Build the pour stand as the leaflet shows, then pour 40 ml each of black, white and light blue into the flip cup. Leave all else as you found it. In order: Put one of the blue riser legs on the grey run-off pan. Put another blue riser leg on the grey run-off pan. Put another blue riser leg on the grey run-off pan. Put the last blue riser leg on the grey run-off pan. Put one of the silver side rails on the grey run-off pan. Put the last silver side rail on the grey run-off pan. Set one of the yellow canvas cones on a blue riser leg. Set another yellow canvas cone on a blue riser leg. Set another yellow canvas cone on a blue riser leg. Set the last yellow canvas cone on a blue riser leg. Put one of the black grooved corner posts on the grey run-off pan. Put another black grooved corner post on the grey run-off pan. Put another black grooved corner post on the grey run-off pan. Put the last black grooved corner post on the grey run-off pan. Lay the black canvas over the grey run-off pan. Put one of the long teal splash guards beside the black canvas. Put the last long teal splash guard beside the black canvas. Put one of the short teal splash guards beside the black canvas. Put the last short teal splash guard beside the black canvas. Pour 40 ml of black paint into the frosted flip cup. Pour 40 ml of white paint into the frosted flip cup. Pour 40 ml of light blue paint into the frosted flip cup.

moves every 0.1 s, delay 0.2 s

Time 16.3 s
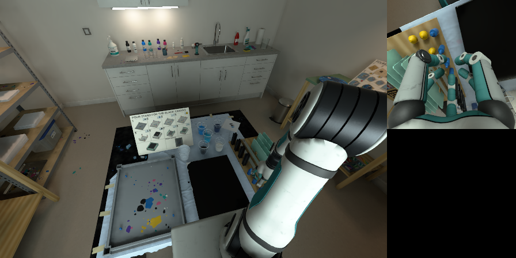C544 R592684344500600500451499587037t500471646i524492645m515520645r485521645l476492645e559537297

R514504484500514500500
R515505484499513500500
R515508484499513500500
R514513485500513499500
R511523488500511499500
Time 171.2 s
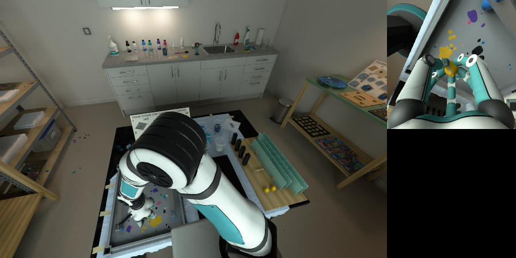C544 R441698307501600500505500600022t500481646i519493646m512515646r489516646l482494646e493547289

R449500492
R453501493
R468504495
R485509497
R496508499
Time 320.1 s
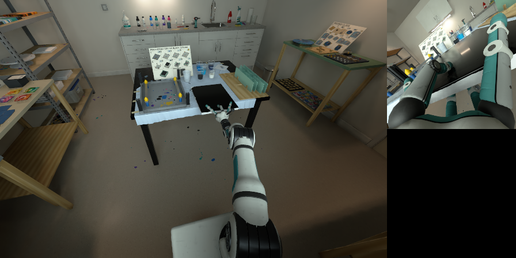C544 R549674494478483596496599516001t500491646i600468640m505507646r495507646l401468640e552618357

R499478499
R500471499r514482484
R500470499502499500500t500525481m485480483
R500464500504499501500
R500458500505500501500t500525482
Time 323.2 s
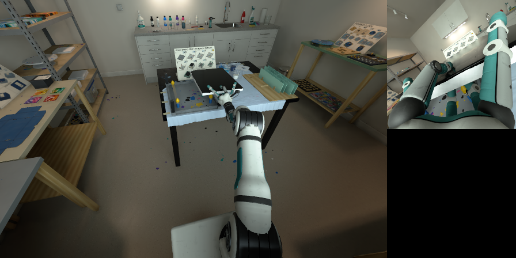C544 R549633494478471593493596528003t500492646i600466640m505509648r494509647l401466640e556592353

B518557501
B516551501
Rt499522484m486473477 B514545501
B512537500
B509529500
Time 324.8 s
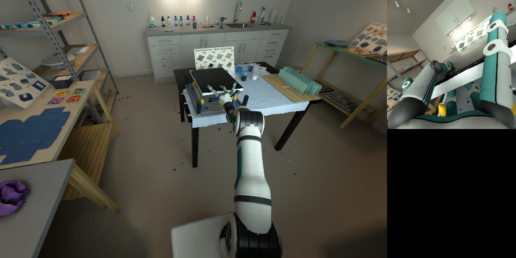C544 R550633494478471593493596528003t500491647i600466640m505508647r494508647l401466640e552592353

hold
R502504507t499522484m486472477r514480483
R503511515502501500500
R503518515
R502519509501501500500
R501519503500500500500
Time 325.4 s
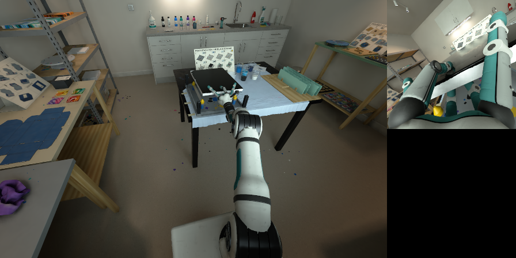C544 R550636499478471593493596528003t500491647i600465640m505508647r494508647l401466640e552597354

R500516500499500499500
R500513499498500499500
R500509499498500500500
R500507498499500500500
R500506498499500499500
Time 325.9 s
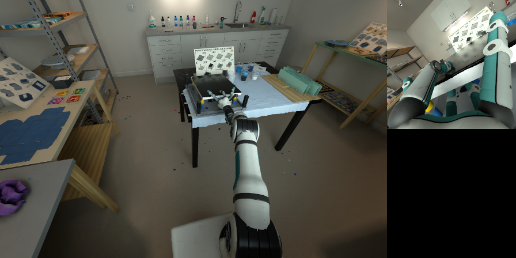C544 R551646500478477595495597523003t500491647i600465640m505508647r494508647l401466640e552605356

R500506499498500499500
R500505499498500499500t499523483m487474477
R499505499498500499500t499524483m487475478
R500504499498500500500t499524482
R500502499498500500500t499525482r514484485
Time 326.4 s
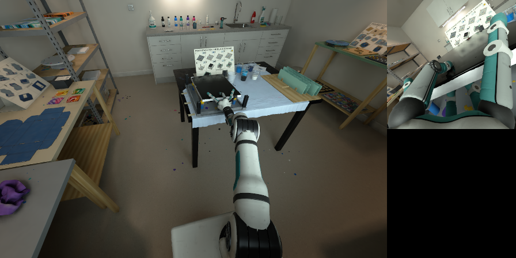C544 R551651500477482596496598518001t500490647i600467640m505505646r494505646l400467640e553605356

Rt499525482m487477479
Rt499525482
Rt499525483m487477480
Rt499525482
Rt499525482r513484485
R500499499499500499500t499513492m493488491r507491493
R500500499498500499500t500501500m500499500r501500500
R500500499497500499500t500499500m500501500r500501500
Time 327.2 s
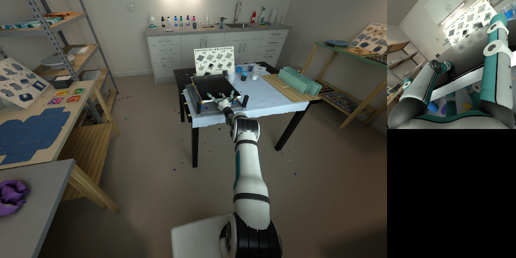C544 R551652500477484596496599515000t500490647i600468640m505505646r494505645l401467640e553605356

R500501499497500499500m500501500r500501500
R500500499497500499500t500501499m499499499r501499499
R500501499497500500500t500501499m500499499r501499499
Rt500498499m501501499r500501499
R500501498499500500500t500494498i504499497m504506499r498505499l496499497
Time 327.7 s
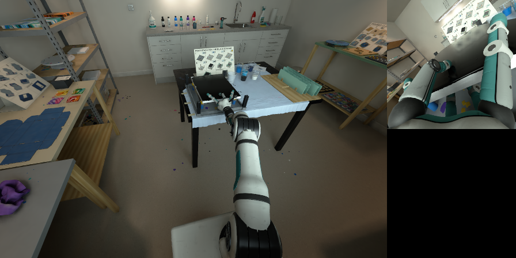C544 R551653501477489597498599511005t500487648i600468640m506507646r492507646l401467640e553603356

Rt500491498i507498495m505509500r496509500l493498495
R500499499t500488498i510497492m507511501r494511501l493498495
Rt500490500m507511501r493511501l493498494
Rt500491501i506498495m507511501r493511501l495498495
Rt500493501i504499496m506509501r494509501l493498494
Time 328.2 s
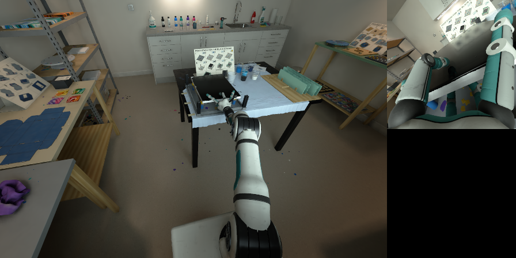C544 R551654500477491597498600509023t500478646i606466635m511514646r489514646l395466636e553602356

Ri503499497l494498494
Ri503499497
hold
R501498494l498499498
R503498484l498499498
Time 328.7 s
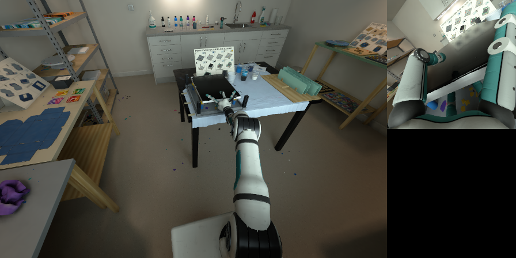C544 R551654500477491597498600509049t500467647i611464631m519526647r481526647l391465633e553602356

R506498475
R507499470l496499496
R507499470
R507499470l497499498
R506499474
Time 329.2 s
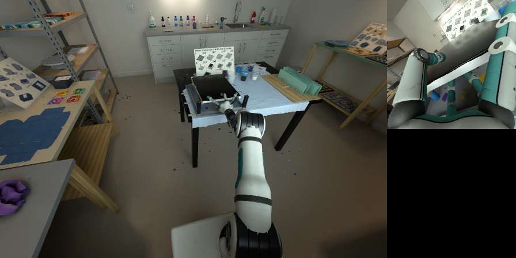C544 R553653492477491597498600509049t500467647i611464631m519526647r481526647l392465633e554594353

R504499482l496499496
R502499490500500500500
R501500494
hold
hold
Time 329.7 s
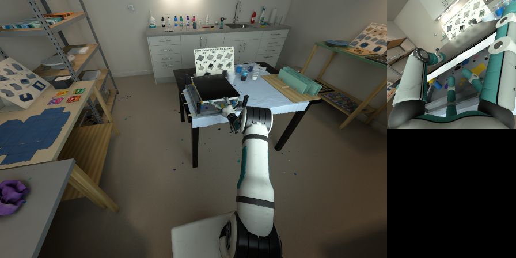C544 R555654481478491597498600509049t500467647i611464631m519526647r481526647l388464630e556586350

R500498498
hold
hold
hold
hold
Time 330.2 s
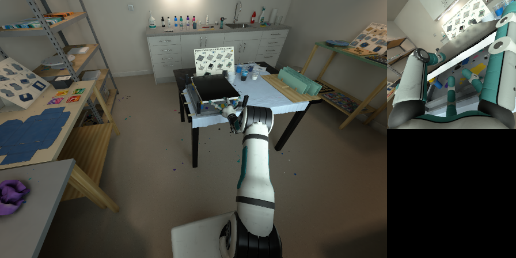C544 R555653480478491597498600509049t500467647i611464631m519526647r481526647l387464629e556585350

hold
R500500500
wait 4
R500496499
R500492499e500494500
R500487499e500488501
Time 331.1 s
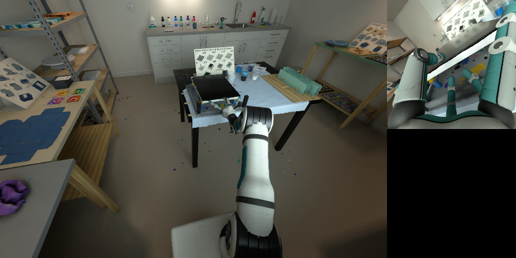C544 R555654480477491597498600509049t500467647i611464631m519526647r481526647l387464629e556585350

R500482499e500484501
R500479499e500481500
R500474499e500477499
R500472499e500475499
R500474499e500476499
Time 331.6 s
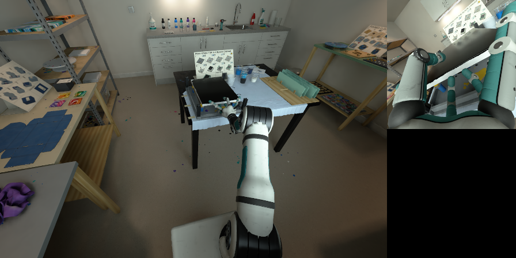C544 R555653480478491597498600509049t500467647i611464631m519526647r481526647l387464629e556586350

R500477499e500479500
R500478499e500480500
R500479499e500481500
R500480499e500481501
R500478499e500480501
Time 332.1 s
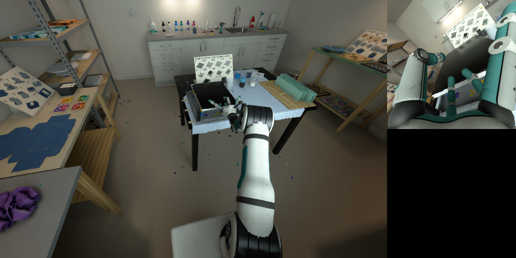C544 R555652480477491597498600509049t500467647i611464631m519526647r481526647l387464629e556585349

R500476499e500478500
R500476499e500478500
R500477499e500478500
R500476499e500478500
R500476499e500479500
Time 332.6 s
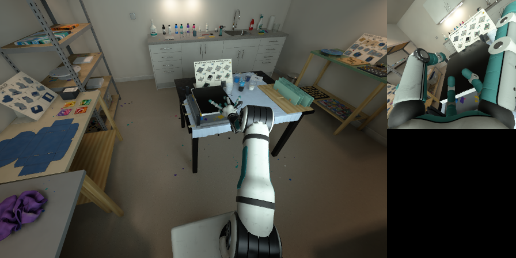C544 R555652480478491597498600509049t500467647i611464631m519526647r481526647l387464629e556585349

R500478499e500480500
R500479499e500481501
R500478499e500479500
R500478499e500479501
R500477498e500479500
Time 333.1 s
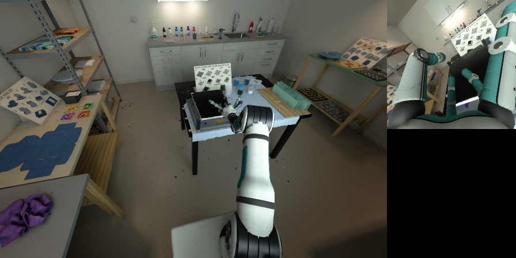C544 R555652480478491597498600509049t500467647i611464631m519526647r481526647l387464629e556584349

R500478499e500480500
R500477499e500480500
R500479499e500481501
R500481499e500482501
R500485499e501485502
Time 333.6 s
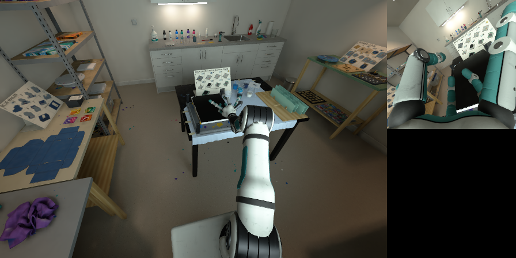C544 R555652480478491597498600509049t500467647i611464631m519526647r481526647l387464629e556585349

R500489499e500490502
hold
hold
hold
hold
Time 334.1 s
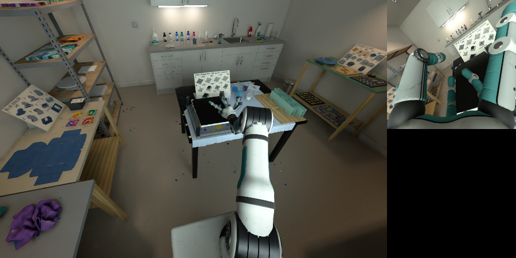C544 R555654480478491597498600509049t500467647i611464631m519526647r481526647l387464629e556586350

hold
R501500495500499495500t500501500i501499498m499499500r501498500
R502502492500497489500t500505500m497496500r504496500
R502504490500496485500t500508500m495493500r505493500
R502505489500495482500t500510500i503499497m493491500r506491500
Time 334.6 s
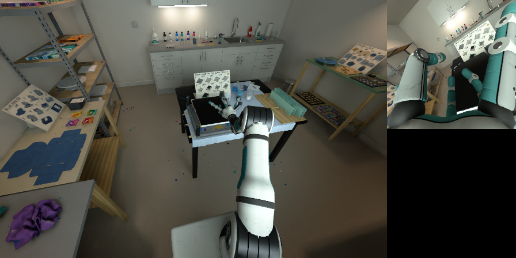C544 R556654479476492597503600509048t500468647i610464631m519526647r481525647l387464629e556585350

R502506488501494481500t500510500m493491499r507491499
R503506488501494481500t500506500m496495499r504495499
R503507487501494481500t500505500m496495500r504495500
R503506487501494482500t500503499m499498499r502498499
R504507486501494482500t500511494i501500499m494492495r506492495l504501503
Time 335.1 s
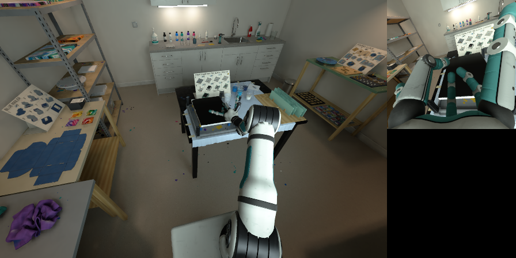C544 R556658473466501594534593512022t500481647i609464632m511515647r489515647l387464629e560583348

R504507486501494482500t500502500i503499497m499499500r501499500l500499500
R505507486502493482500t500505498i502500498m497496498r503495498l501500501
R505506486502493482500t500508495i499500500m494492495r506492495l504501504
R505507485502493482500t500498501i504499496m501501501r499501501l499500499
R506507485502492482500t500494504i507498494m502504503r497505503
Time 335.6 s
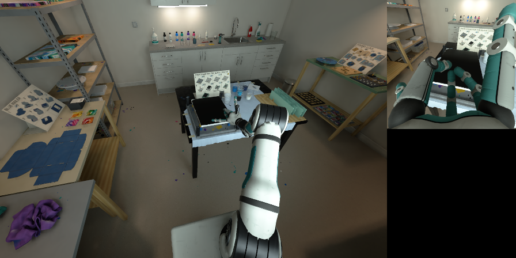C544 R559663466457511590561576520008t500489644i608465633m507510645r493509645l389463630e564580345

R506508485503492482500
R506508485503492482500i504499496
R507508484503492483500i502499498
R508507484503491483500i502499498
R508508484503491483500
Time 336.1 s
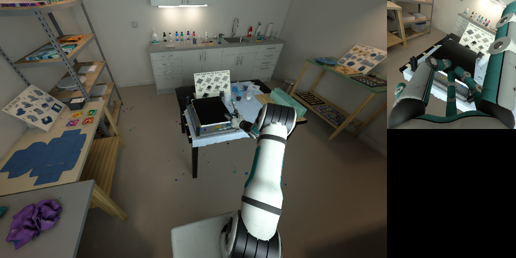C544 R562668459451522584579551533014t500485646i611464631m509512646r491512647l387463629e568578343

R509508483503491483500i501500498
R509508483503491483500
R510508483503490483500i501500499
R510508483503490484500i502499498
R510508483504490484500
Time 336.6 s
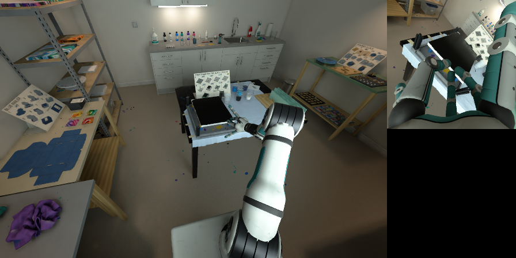C544 R566673450446533577584523549014t500485647i610465632m509512647r491512647l387463629e572576340

R511508483504489484500i503499497
R511508482504489484500
R512508482504489484500
R513508482503489484500
R513508482503489485500
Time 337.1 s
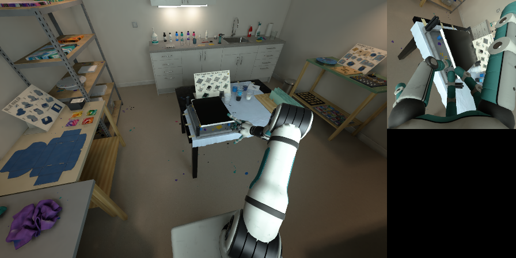C544 R572679441443544569576494565014t500485647i611464631m509512647r491512647l387463629e575575338

R513508481504488485500
R514508481504488485500
R514507482504488485500
R515507481503488485500
R515507481503487486500
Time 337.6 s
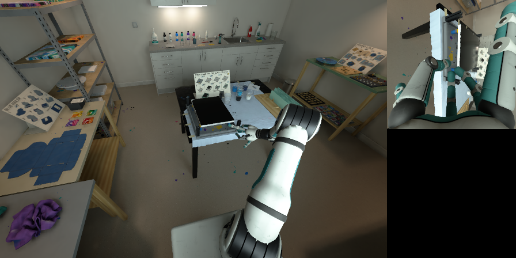C544 R580684432444556561555470578014t500485647i611464631m509512647r491512647l387463629e579574335

R516507481503487486500
R517507481504487486500
R517507481504486486500
R518507481503486486500
R518506481503486487500
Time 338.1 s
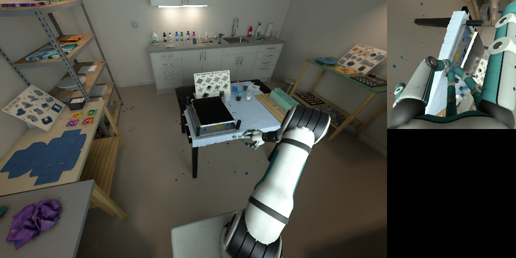C544 R589689422446566552525453585014t500485647i611464631m509512647r491512647l387463629e582573332

R518506481503486487500
R519506481502486487500
R519506481502485487500
R520505481502485487500
R521505480502485488500
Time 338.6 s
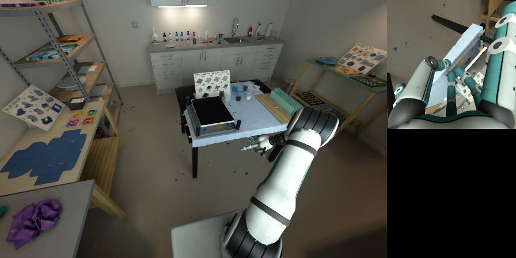C544 R599693412451576542490447584014t500485647i611464631m509512647r491512647l387463629e585573329

R521505480502485488500
R521505480502484488500
R521504481502484488500
R522504481502484489500
R523503481501484489500
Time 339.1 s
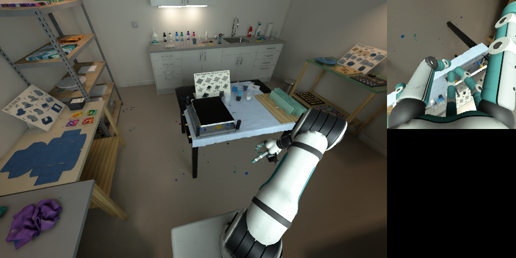C544 R611696402458584533455449574014t500485647i611464631m509512647r491512647l387463629e589573327

R523503480501484489500
R523502481501484489500
R524502480500484489500
R524502481500484489500
R524502481500483490500
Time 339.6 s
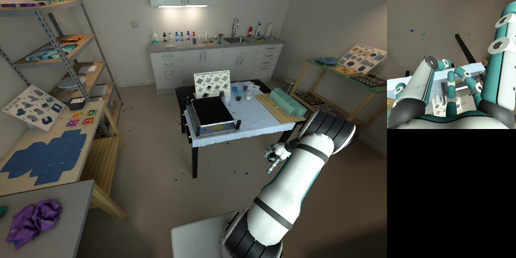C544 R624699392467591524427459555014t500485647i611464631m509512647r491512647l387463629e592573324

R525501481499483490500
R526500481499483490500
R526500481499483490500
R526500481498483491500
R527499481498483491500
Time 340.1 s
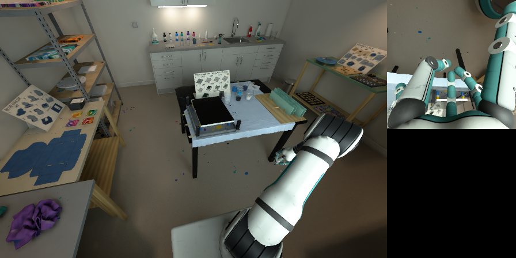C544 R638700382478596515408474528014t500485647i611464631m509512647r491512647l387463629e595573321

R527498481498483491500
R527498481497483491500
R527498482496483491500
R526498483497483492500
R523498484497485493500
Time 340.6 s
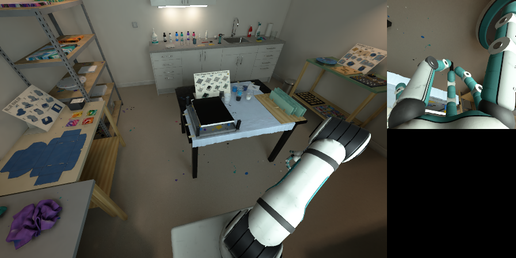C544 R653700373490599505400490498014t500485647i611464631m509512647r491512647l387463629e598574319

R517498488498489494500
R511498492498492496500
R505498495499496498500
hold
hold
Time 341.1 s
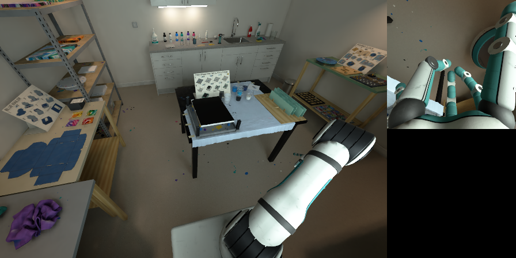C544 R663700366499600500403499476014t500485647i611464631m509512647r491512647l387463629e600575317

hold
hold
hold
R499499500
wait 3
B501499500
B504497500
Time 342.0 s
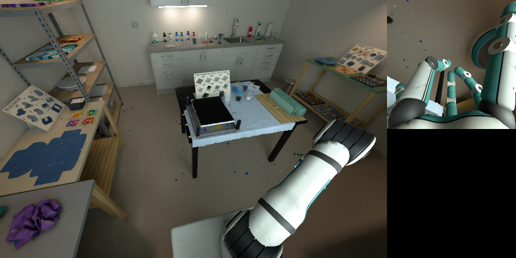C544 R663700366500600500403500477014t500485647i611464631m509512647r491512647l387463629e600575317

B508493500
B512490500
B516486500
B520483500
B524480500
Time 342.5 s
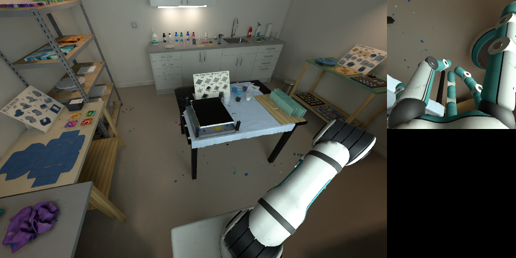C544 R664700367500600500403500477014t500485647i611464631m509512647r491512647l387463629e599575316

B528477500
B532474500
B535471500
B538468500
B541465499
